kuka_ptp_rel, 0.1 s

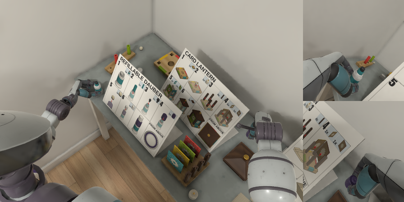R joints 50 57 -44 91 -130 55 -156, 754 -426 119, 1 -1 -100, 100 7 1, 18, tips 22 31 153, 23 83 155, 9 56 79. L joints -7 14 11 113 14 -30 74, 581 363 35, 71 -49 -50, -57 -82 0, 15, tips 21 -35 153, 24 -83 155, 9 -56 79. Torso joints 547. Base. Camera 74 -327 1191, 44 29 -85, 55 -83 0

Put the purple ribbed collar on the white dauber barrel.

R: PTP_REL {A1 0.97, A2 1.24, A3 0.45, A4 2.05, A5 1.03, A6 1.88, A7 0.61}
R: GRIP(2.5)
L: PTP_REL {A1 0.01, A2 -0.01, A3 -0.01, A4 -0.07, A5 0.01, A6 0.07, A7 -0.02}
L: GRIP(0.0)
L: SET_thumb({thumb_x 0.2, thumb_y 1.0, thumb_z 0.5})
